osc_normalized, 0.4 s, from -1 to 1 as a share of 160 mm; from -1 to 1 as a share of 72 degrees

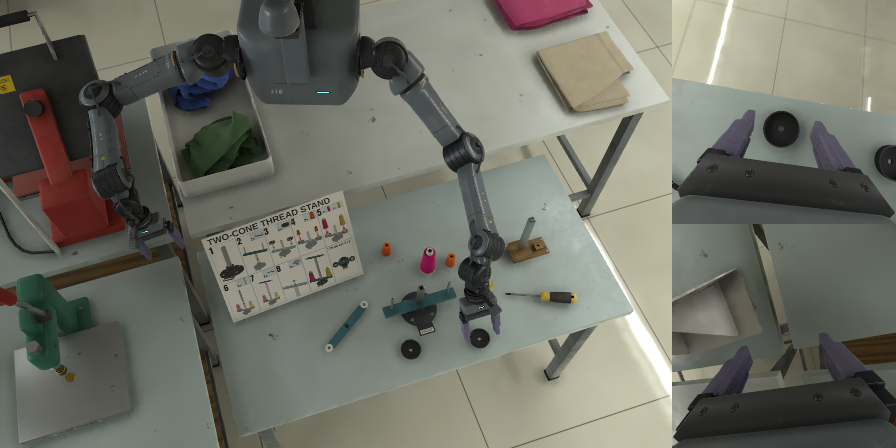R 484 -388 174, 17 28 -94, 27 -94 -23, 94. L 657 531 50, 50 18 -85, 34 -94 0, 78. Base. Camera 1384 242 1899, -50 -7 -86, -6 100 -4

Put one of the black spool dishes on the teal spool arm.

[0.000, 0.000, 0.000, 0.000, 0.000, 0.000, -1.00, 0.006, 0.001, -0.069, 0.000, 0.000, 0.007, -0.66, 0.000, 0.000, 0.000]
